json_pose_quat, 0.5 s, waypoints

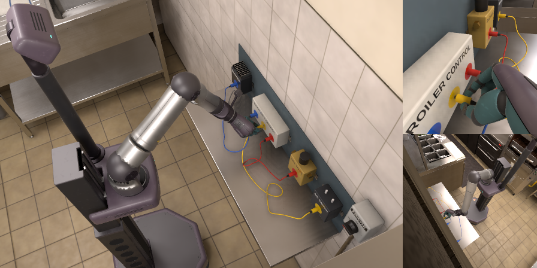R 622 162 120, 64 15 -75, 23 -97 0, 2, tips 15 35 124, 17 59 125, 7 45 63, -10 43 56, -22 42 51. Base. Camera 241 -713 1541, 8 54 -84, 96 -27 -9
{"arm": {"position": [0.622, 0.162, 0.120], "rotation": [0.043, -0.930, -0.107, -0.349], "gripper": 0.002, "thumb": [0.015, 0.035, 0.124], "index": [0.017, 0.059, 0.125], "middle": [0.007, 0.045, 0.063], "ring": [-0.010, 0.043, 0.056], "little": [-0.022, 0.042, 0.051]}, "base": [0.000, 0.000, 0.000]}

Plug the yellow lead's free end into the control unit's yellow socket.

{"arm": {"position": [0.626, 0.161, 0.120], "rotation": [0.045, -0.928, -0.110, -0.352], "gripper": 0.008, "thumb": [0.015, 0.030, 0.124], "index": [0.017, 0.063, 0.125], "middle": [0.006, 0.045, 0.063]}}
